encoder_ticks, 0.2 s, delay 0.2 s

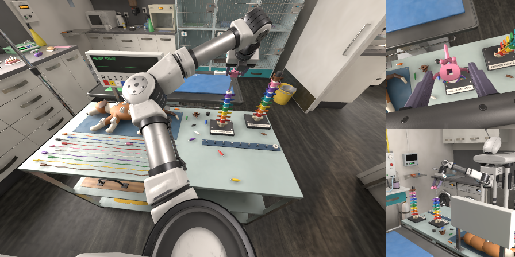R joints -34 108 71 90 101 90 -57, 852 -123 360, 58 -1 -82, 0 -100 1, 60. Torso joints 635. Base. Camera 249 9 607, 69 7 -72, 10 -100 0
1658,3280,2853,3077,3197,3069,1394,60,635,0,0,2048

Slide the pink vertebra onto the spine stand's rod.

1638,3268,2856,3108,3201,3063,1386,50,635,0,0,2048
